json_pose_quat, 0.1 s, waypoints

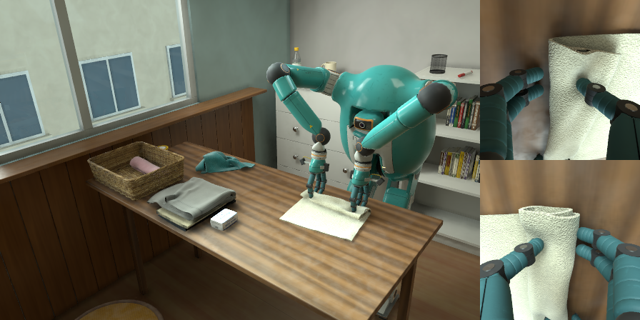R 399 -93 782, 18 1 -98, -98 -6 -18, 38, tips 0 -28 145, 12 27 147, -12 27 147. L 394 92 781, 16 1 -99, 99 5 16, 39, tips 0 28 145, 12 -27 147, -12 -28 147. Base. Camera 1610 655 1557, -66 -63 -40, -67 74 -6
{"right": {"position": [0.399, -0.093, 0.782], "rotation": [0.066, -0.725, 0.683, -0.063], "gripper": 0.038, "thumb": [0.000, -0.028, 0.145], "index": [0.012, 0.027, 0.147], "middle": [-0.012, 0.027, 0.147]}, "left": {"position": [0.394, 0.092, 0.781], "rotation": [0.055, 0.687, 0.723, 0.058], "gripper": 0.039, "thumb": [0.000, 0.028, 0.145], "index": [0.012, -0.027, 0.147], "middle": [-0.012, -0.028, 0.147]}, "base": [0.000, 0.000, 0.000]}

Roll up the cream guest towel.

{"right": {"position": [0.400, -0.092, 0.779], "rotation": [0.065, -0.725, 0.683, -0.063], "gripper": 0.026, "thumb": [0.000, -0.022, 0.146], "index": [0.012, 0.020, 0.147], "middle": [-0.012, 0.019, 0.147]}, "left": {"position": [0.396, 0.092, 0.779], "rotation": [0.062, 0.682, 0.726, 0.062], "gripper": 0.028, "thumb": [0.000, 0.023, 0.145], "index": [0.012, -0.021, 0.147], "middle": [-0.012, -0.021, 0.147]}, "base": [0.000, 0.000, -0.001]}
